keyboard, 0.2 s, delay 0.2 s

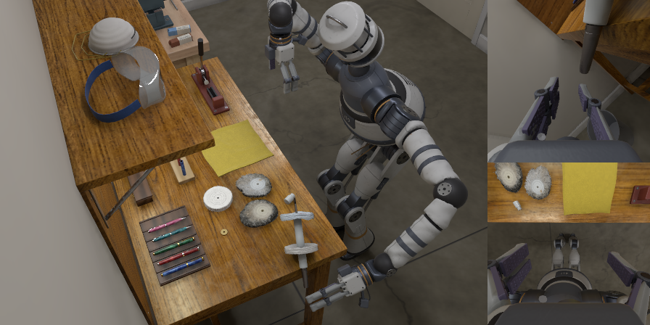R 59 942 1197, 0 100 0, -39 0 92, 120. L 122 1286 614, -92 25 -32, -3 76 66, 33. Camera 2057, -5 74 67, 100 6 0

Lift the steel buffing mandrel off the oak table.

L> d11 r5 w17 k1 e5 j3
